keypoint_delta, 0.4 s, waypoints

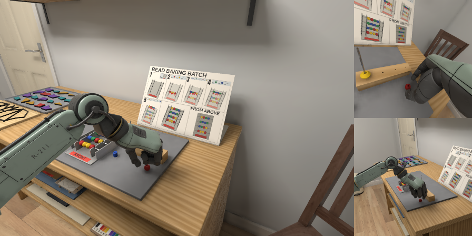R -95 395 474, -4 98 17, 97 0 22, 20, tips 19 28 149, 20 83 150, 8 52 89, -14 48 80. Base. Camera 1208, 0 45 89, 100 -1 0

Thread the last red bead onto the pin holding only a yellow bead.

R499522501510501501491501497t500506500i500491500m500500499r500500499 B500500500
